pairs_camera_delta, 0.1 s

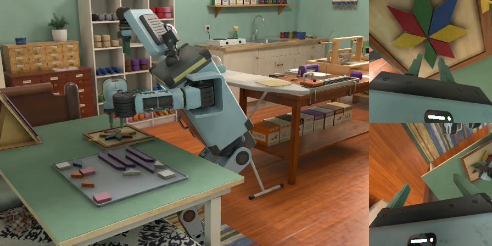R -324 -396 2277, 1 96 28, 29 27 -92, 110. L -337 14 2036, 1 96 28, -99 -3 14, 41. Base. Camera 1455, -1 -96 -28

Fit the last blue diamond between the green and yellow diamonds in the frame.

R: position x=+0 y=+0 z=+0 | L: position x=-7 y=-9 z=-36 rotation rx=-0.1 ry=-4.8 rz=-1.4 | base forward=+0 left=+0 turn_left=+0.0
